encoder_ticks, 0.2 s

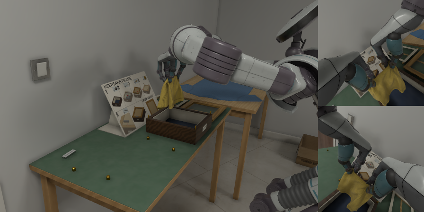R joints 111 14 -59 106 56 -92 54, 687 186 308, -2 14 -99, 88 47 5, 0, tips 22 43 154, 30 62 155, 5 65 153. L joints -8 110 52 123 84 -55 50, 669 278 310, 5 -14 -99, -99 13 -7, 0, tips 22 -43 154, 30 -64 155, 4 -60 154. Torso joints 370. Base. Camera -115 1351 637, 58 -74 -34, -78 -62 3
3307,2208,1378,3256,2689,1007,2663,0,22,43,154,30,62,155,5,65,153,1956,3304,2641,3448,3002,1419,2620,0,22,-43,154,30,-64,155,4,-60,154,370,0,0,2048

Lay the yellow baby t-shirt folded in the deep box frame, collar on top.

3308,2207,1377,3255,2688,1006,2663,0,28,89,131,27,31,139,7,53,147,1957,3301,2641,3448,3003,1418,2617,0,27,-92,130,28,-32,138,8,-46,146,370,2,-13,2048
